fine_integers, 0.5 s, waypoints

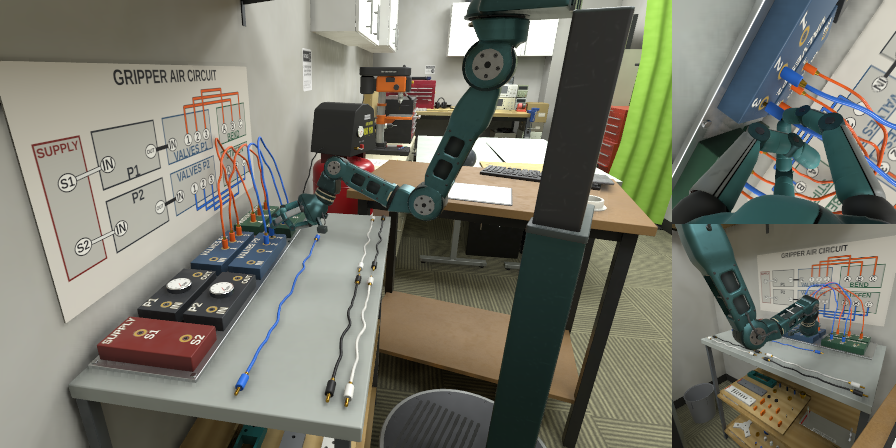R 569 186 936, 66 63 -40, 34 23 91, 15, tips 0 29 105, 6 4 149, -10 6 150. Base. Camera -162 966 1350, 52 -78 -36, -83 -56 0
56879,18616,93567,9916,21263,14266,1512,0,2914,10479,640,369,14906,-957,553,14964,0,0,0

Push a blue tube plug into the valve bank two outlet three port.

56800,18600,91160,10093,21267,14216,1311,0,2909,10537,-1115,-705,13466,199,-80,14243,-1,-1,1
